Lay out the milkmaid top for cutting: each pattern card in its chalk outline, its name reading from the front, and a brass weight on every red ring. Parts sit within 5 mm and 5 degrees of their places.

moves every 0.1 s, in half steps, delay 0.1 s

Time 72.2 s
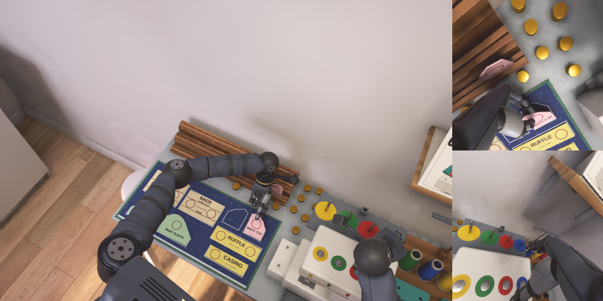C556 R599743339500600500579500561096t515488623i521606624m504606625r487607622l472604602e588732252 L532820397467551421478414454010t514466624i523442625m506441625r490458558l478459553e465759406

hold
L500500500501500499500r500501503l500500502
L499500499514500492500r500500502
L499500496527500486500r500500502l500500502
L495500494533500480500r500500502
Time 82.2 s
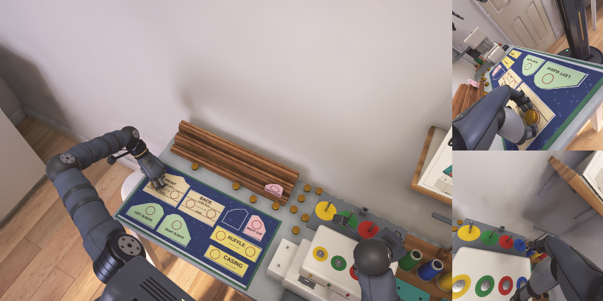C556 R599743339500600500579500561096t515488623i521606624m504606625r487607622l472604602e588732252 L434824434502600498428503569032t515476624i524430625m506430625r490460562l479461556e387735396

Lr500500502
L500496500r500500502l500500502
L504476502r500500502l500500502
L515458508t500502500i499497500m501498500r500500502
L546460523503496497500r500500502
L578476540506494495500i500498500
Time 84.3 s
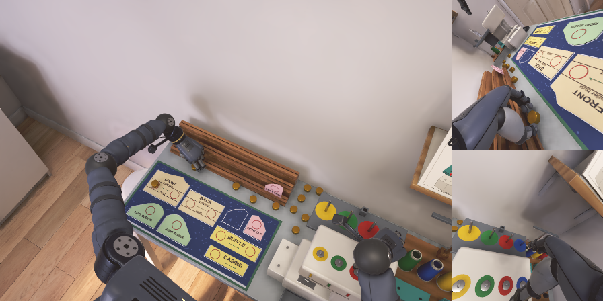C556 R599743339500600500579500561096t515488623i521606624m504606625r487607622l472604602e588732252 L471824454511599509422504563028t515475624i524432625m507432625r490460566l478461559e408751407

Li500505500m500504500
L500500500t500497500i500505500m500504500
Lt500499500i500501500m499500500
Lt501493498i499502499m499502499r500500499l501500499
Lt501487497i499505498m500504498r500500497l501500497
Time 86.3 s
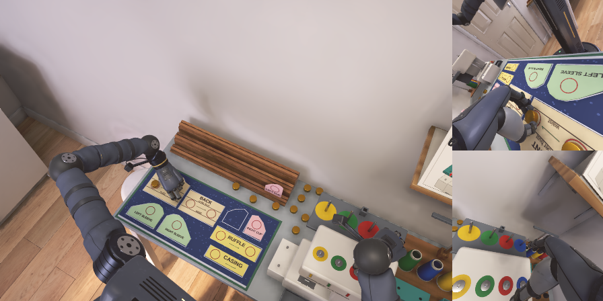C556 R599743339500600500579500561096t515488623i521606624m504606625r487607622l472604602e588732252 L453824423514599504449504586022t515472624i524436625m506435625r490458557l478459551e389736398

Lt500502500i500498500m500498500r500501500
Lt500503500i500497500m500497500
Li500497500m500497500
Li500497500m500497500r500500501l500501501
Lr500502503l500501504
Li500498500r500501506l500501503
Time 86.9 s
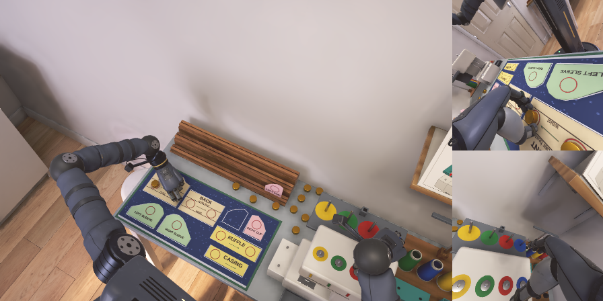C556 R599743339500600500579500561096t515488623i521606624m504606625r487607622l472604602e588732252 L453824423514599504449504586030t515476624i524431625m506431625r490460558l478460553e389736398

Lr500500504l501501505
Lr500500503l501501504
Lr500500502l500500504
Lr500500502l500500502
L500496500r500500502
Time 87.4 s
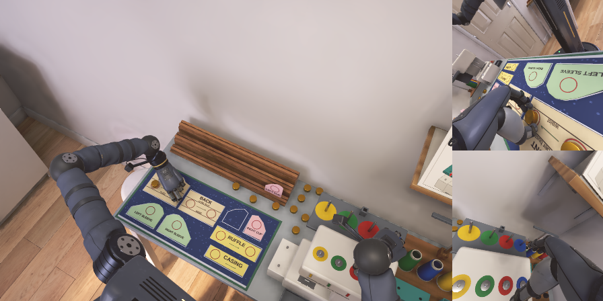C556 R599743339500600500579500561096t515488623i521606624m504606625r487607622l472604602e588732252 L453824423514599504449504586031t515476624i524430625m506430625r490460564l478461559e389736398

L504478499
L516458496500496500500t500503500i500498500m500497500r500500502
L549458488499490501500
L583470483497486503500i500498500m500498500
L604484480497482503500
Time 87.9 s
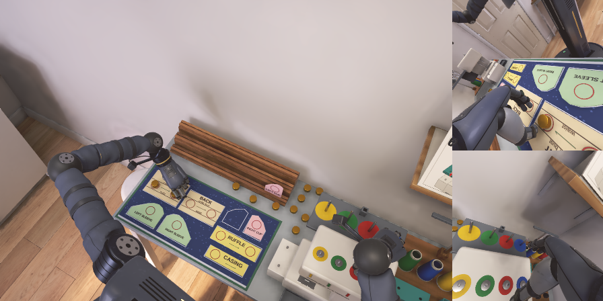C556 R599743338500600500579500561096t515488623i521606624m504606625r487607622l472604602e588732252 L463816421513599504443504582036t515478624i524428625m506428625r490460566l479461559e389737398

L610492480497480503500
L610498477497480500500
L607500477497480500500
L608498479499480501500e558530528
L610500477497480503500
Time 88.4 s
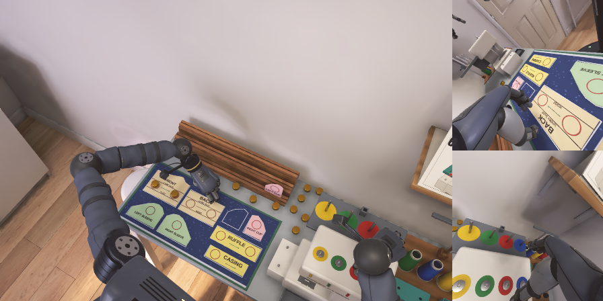C556 R599743339500600500579500561096t515488623i521606624m504606625r487607622l472604602e588732252 L492815415510599503429505570036t515479624i524428625m506428625r490460566l479461559e402746405

L610500477499480501500
L607502477499478501500
L607500477499478501500
L607502477496480501500
L608502479497480500500e587516512
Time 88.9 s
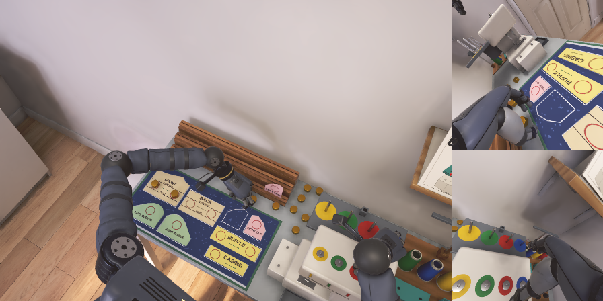C556 R599743339500600500579500561096t515488623i521606624m504606625r487607622l472604602e588732252 L521815409507600502417505556036t515479624i524428625m506428625r490460566l479461559e423754411

L608504479499480501500
L607504477499480501500
L607504477499480501500
L606506479499480501500
L607506480499480501500
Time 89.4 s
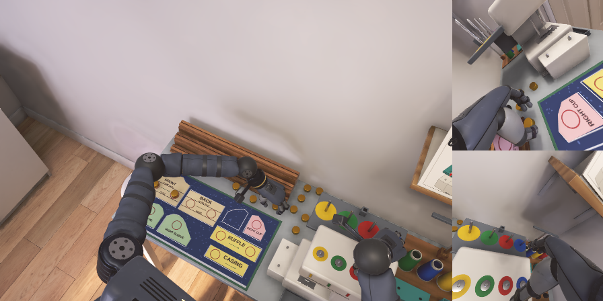C556 R599743339500600500579500561096t515488623i521606624m504606625r487607622l472604602e588732252 L550817403505600501408504539036t515479624i524428625m506428625r490460566l479461559e449758410

L608508482497480500500e601502477
L604508483497480500500
L581506485499484501500
L556504489499490501500
L527502497500494500500
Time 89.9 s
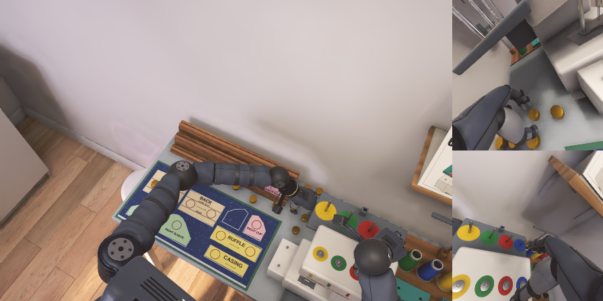C556 R599743339500600500579500561096t515488623i521606624m504606625r487607622l472604602e588732252 L574818398503600499403503525036t515479624i524428625m506428625r490460566l479461559e472759403

hold
hold
hold
L499516501
L500530503t500496500i500504500m500504500
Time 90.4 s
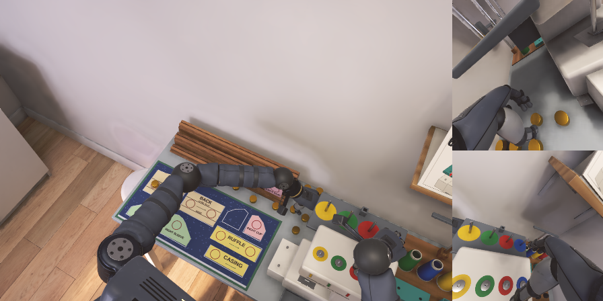C556 R599743339500600500579500561096t515488623i521606624m504606625r487607622l472604602e588732252 L575819398503600499403503524036t515479624i524428625m506428625r490460566l479461559e473759403

L499534501i500505500m500505500
L499526501t500496500i500505500m500505500
L500516500t500497500i500505500m500505500
Lt500497500i500505500m500505500
Lt500497500i500505500m500505500
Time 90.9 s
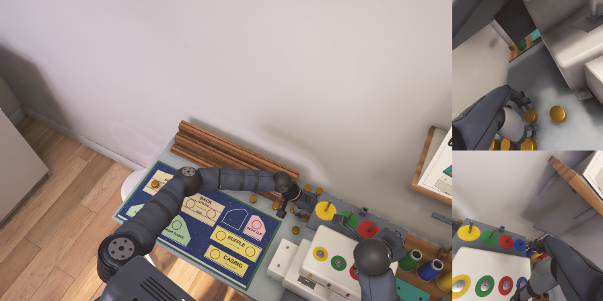C556 R599743339500600500579500561096t515488623i521606624m504606625r487607622l472604602e588732252 L575825399503600499403503524024t515474624i524435626m506435625r490460566l479461559e473762401

Lt500501500i500501500m500501500
Lt501495499i499502499m500502499r500499499
Lt501489497i499504498m500504498r500500497l500500498
L499496501t501485496i499507498m500506497l501500497
L497476500499502499500r500500497
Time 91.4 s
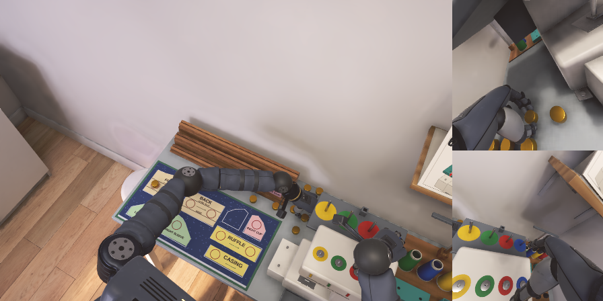C556 R599743339500600500579500561096t515488623i521606624m504606625r487607622l472604602e588732252 L575825399503600499403503524021t515473624i524436625m506437625r490460564l479461557e473762401

L493454495t501487497r500500497l501499497
L468448486499508499500i499507498r500500497
L439454475499516499500r500500497l500500498e438476533
L415466467497520497500r500500497l500500498e418480535
L404478461497524497500
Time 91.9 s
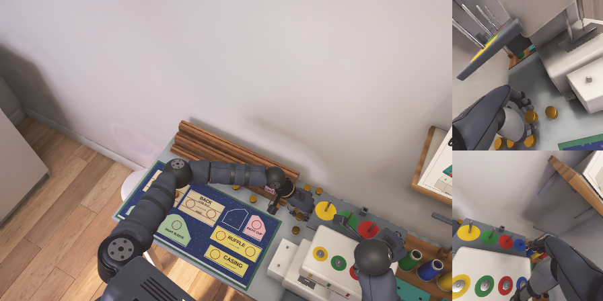C556 R599743339500600500579500561096t515488623i521606624m504606625r487607622l472604602e588732252 L564814394505600498406506534021t515472624i524436625m507437625r491460559l479460554e461757408

L398490455496526498500
L401494452496526498500r499499498l500499498
L404500447499526499500
L407504441500528500500e435492506
L416512433501530504500r500498499l500499499
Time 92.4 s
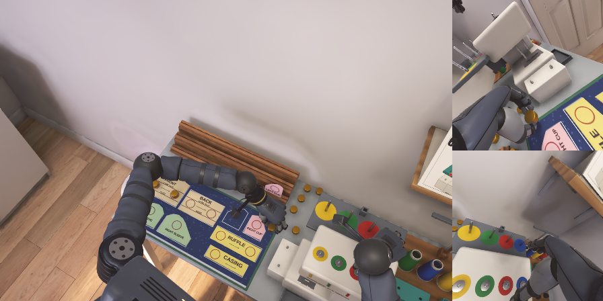C556 R599743339500600500579500561096t515488623i521606624m504606625r487607622l472604602e588732252 L538813381507600496417508555021t515472624i524436625m507437625r490460557l479459551e439756412

L426520429503530506500
L444534440503524506500
L463540458501516504500
L482540478
L492536491500504500500t501490498i499505499m500504499r500499500
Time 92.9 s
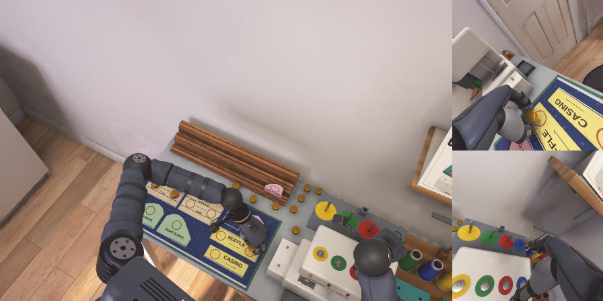C556 R599743339500600500579500561096t515488623i521606624m504606625r487607622l472604602e588732252 L525821368503600497428504569021t515472624i524436625m507437625r490458556l478458551e434759411

L499520499t500497500i500502500m500502500
L500506500t500501500i500499500m500499500r500501500
Lt500502500i500498500m500498500r500501500
Lt500503499i500497499m500497499
Li500497500m500497500
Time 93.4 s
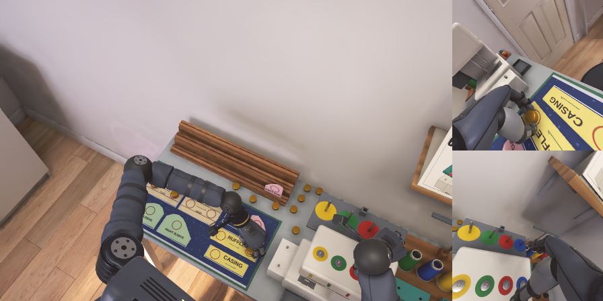C556 R599743339500600500579500561096t515488623i521606624m504606625r487607622l472604602e588732252 L525824367503600497428504570026t515475624i524434625m507434625r490458556l478458551e434760411

Lt500501500i500496500m500497500r500500501l500501501
Lm500497500r500502503
Lr500501506l500501504
Ll500501503
Lr500500503l501501506
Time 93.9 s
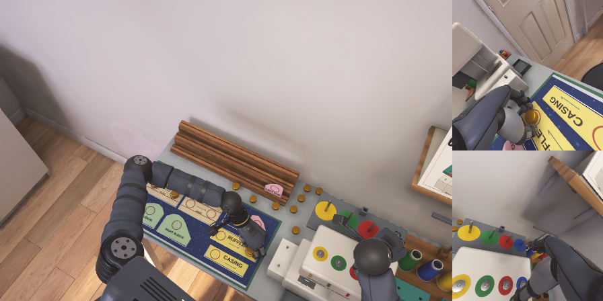C556 R599743339500600500579500561096t515488623i521606624m504606625r487607622l472604602e588732252 L525824368503600497428504570031t515476624i524430625m507430625r490459562l478460554e434760411

Lr500500502
Lr500500502l501501504
L500496500r500500502l500500502
L501478501500498500500r500500502l500500501
L507458510500496500500t500503500i500497500m500497500r500500502
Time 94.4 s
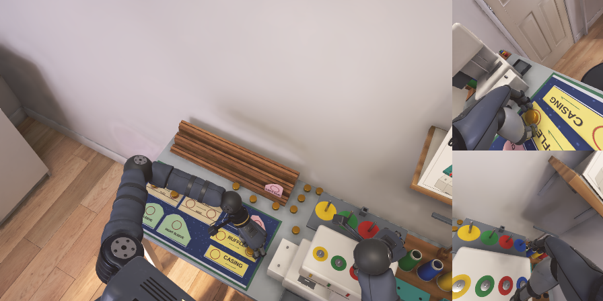C556 R599743339500600500579500561096t515488623i521606624m504606625r487607622l472604602e588732252 L525822368503600497428504569031t515476624i524430625m507430625r490460565l479461559e434759411

L526454534497486500500
L544462557496474498500e510482505
L560476567494466497500e520486504
L571488565496464498500
L584502550500466500500
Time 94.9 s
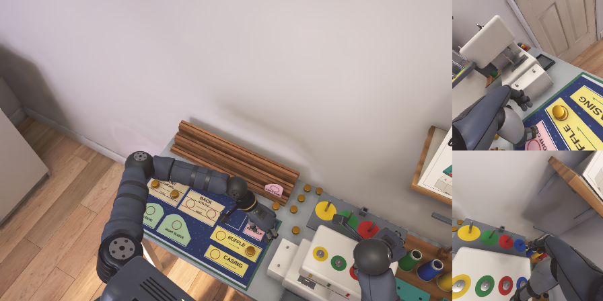C556 R599743339500600500579500561096t515488623i521606624m504606625r487607622l472604602e588732252 L535814380505600495416507553037t514479624i524427625m507427625r490460566l479461559e436756412

L596510534503468500500
L603518517504470502500
L599520507504474504500
L579518500504480502500
L555512498504486502500
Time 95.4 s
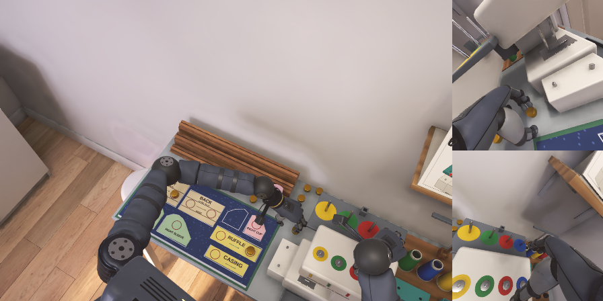C556 R599743339500600500579500561096t515488623i521606624m504606625r487607622l472604602e588732252 L562818387503600498404504527037t514479624i524427625m507427625r490460566l479461559e460759408

L527506500503492500500e529496493
hold
hold
L499500499
L500502497
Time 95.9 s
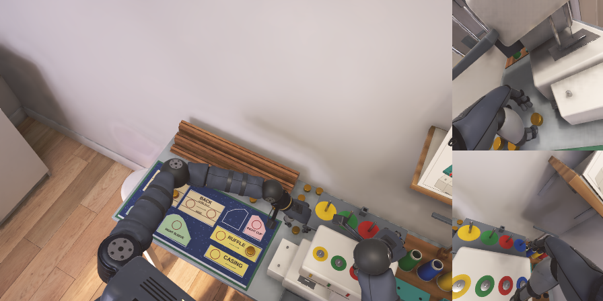C556 R599743339500600500579500561096t515488623i521606624m504606625r487607622l472604602e588732252 L566819387503600499403503524037t514479624i524427625m507427625r490460566l479461559e464759407

L501514499
L500528500t501496500i500504500m500504500
L497532500501500499500t501495500i500505500
L497526500i500505500m500504500
L500514500t500496500i500505500m500504500
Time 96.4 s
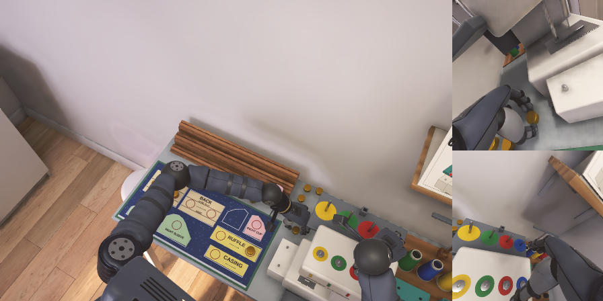C556 R599743339500600500579500561096t515488623i521606624m504606625r487607622l472604602e588732252 L566824386504600499403504524028t515475624i524432625m507431625r490460566l479461559e464762406

Li500505500m500504500
Lt500497500i500505500m500504500
Lt500502500i500501500m500504500
Lt500498500i499502500m500501500
Lt501492498i499504499m499502499r500500498l500500499
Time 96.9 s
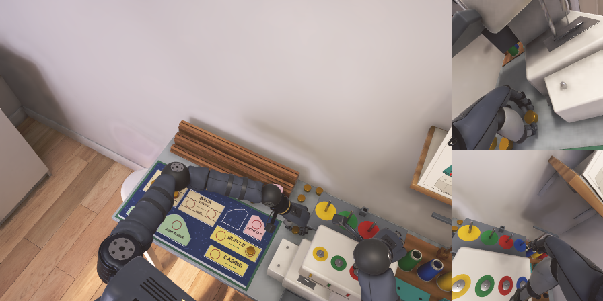C556 R599743339500600500579500561096t515488623i521606624m504606625r487607622l472604602e588732252 L566825386504600499403504524024t515475624i524436626m507436625r490460566l479461559e464762406

L500496500t501488497i499505498r500500497l500500497
L497478500m500503498l501500497
L493458501i499507498m500505498r500500497
L467454506r500500497l501499498
L436460510499500501500t500490498l500500498
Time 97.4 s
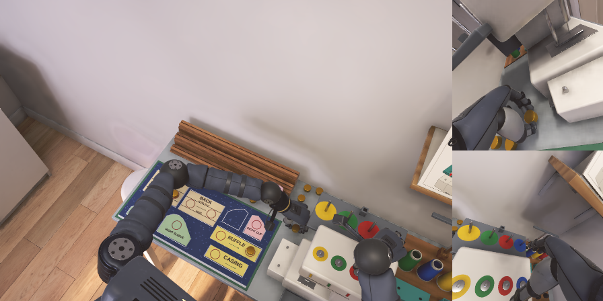C556 R599743339500600500579500561096t515488623i521606624m504606625r487607622l472604602e588732252 L563818387504600500403504524021t515472624i524437625m506435625r491460562l479460556e460759408

L413476515t501488497i499508498m500505498r499500497l500500498
L403490516t501486497m500506498l500500498e409482519
L399504514r500499497l500499498e403482513
L403510513l500499498
L425522510r500499498
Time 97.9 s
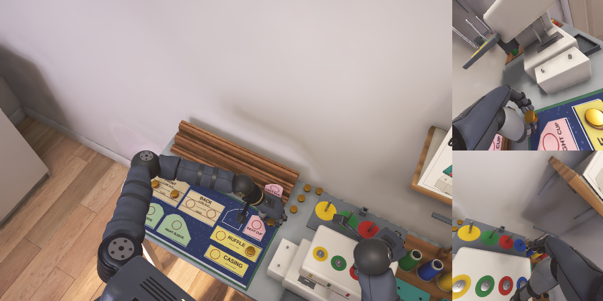C556 R599743339500600500579500561096t515488623i521606624m504606625r487607622l472604602e588732252 L538816391504600499403504524021t515472624i524437626m506436625r490459558l479460552e436755412

L449530506
L476534503r499499499l500499499
L493532501t501490497i499506498m500505498r500499499
L500520500t500496499i500502499m500502499r501500500
Lt500501500i500499500m500499500r500501501l500501501
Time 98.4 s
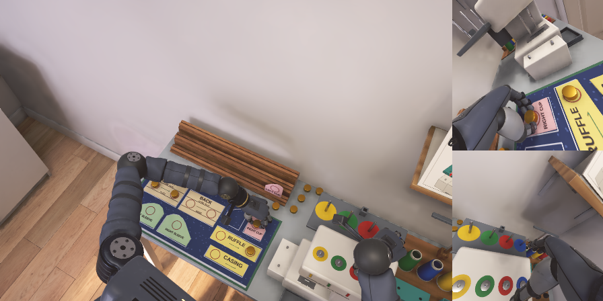C556 R599743339500600500579500561096t515488623i521606624m504606625r487607622l472604602e588732252 L531824392503600499403503524021t515472624i524437625m506436625r490458556l478458551e430756411

Lt500502500i500498500m500498500
Lt500503500i500497500m500496500
Lt500503500i500496500m500496500
Lm500498500
Li500497500m500499500r500500502l501501502
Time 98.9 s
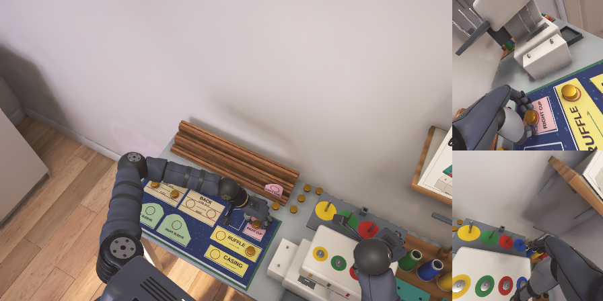C556 R599743339500600500579500561096t515488623i521606624m504606625r487607622l472604602e588732252 L531824392503600499403503524030t515476624i525432626m506431625r490459557l478459552e430756411

Li499498500r500501506l501502503
Ll501501505
hold
Lr500500502l500500503
Lr500500502
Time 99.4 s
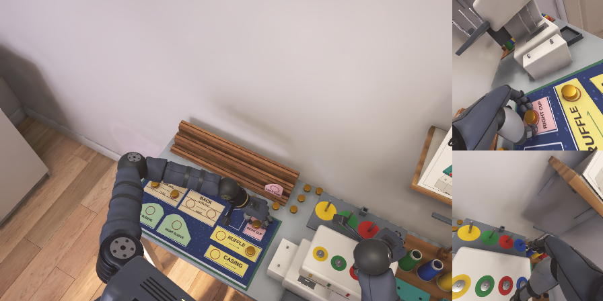C556 R599743339500600500579500561096t515488623i521606624m504606625r487607622l472604602e588732252 L531824392503600499403503524031t515477624i524430625m506431625r490460564l479461558e430756411

L500496500r500500502l500500502
L503478500
L511460503500498500500t500502500i500498500m500497500
L539460516503492500500
L572472528503484500500i500498500
L592490535501480501500e581506499
